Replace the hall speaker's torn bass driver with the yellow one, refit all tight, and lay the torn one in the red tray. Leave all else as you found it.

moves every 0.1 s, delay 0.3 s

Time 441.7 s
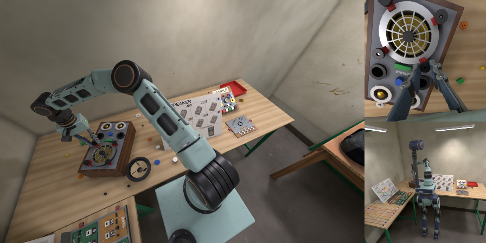C551 R383645330500600500412500452023e468551333 E476552

R500500500500553500500
R500500500500553500500
R500499500501553500500
R500499500501554500500
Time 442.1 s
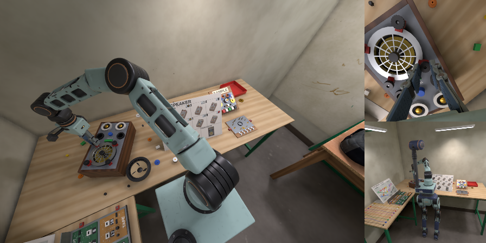C551 R383645330500600500404500530023e467547329 E476552

R500499500500553500500
R500499500500553500500e498493491
R500499500501553500500
R500499501501552500500
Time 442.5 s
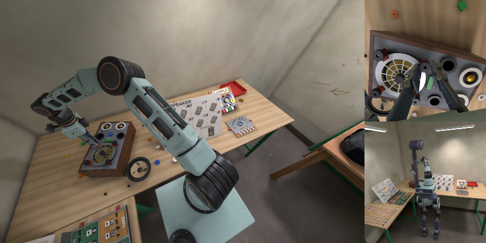C551 R383645330500600500455500590023e465543325 E476552

R500499501500552500500
R500499501501553500500
R500499501501553500500
R500499501501554500500
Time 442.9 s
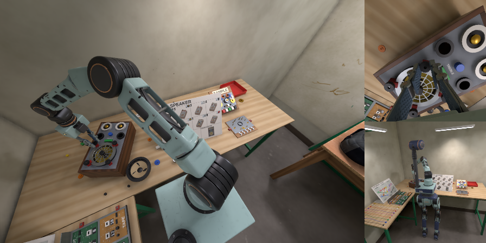C551 R384645330500600500533500594023e463540320 E476552

R500499501501553500500e497495489
R500499501500553500500
R500499501500553500500
R500499501501553500500
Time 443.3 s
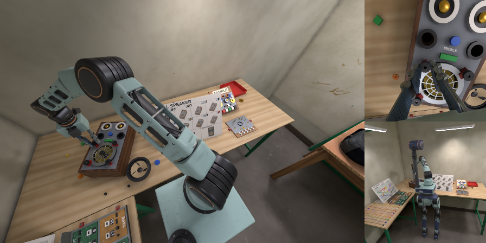C551 R384645330500600500591500542023e461537314 E476552

R500499501501553500500
R501499501501553500500
R501499501501553500500
R501498501500541500500
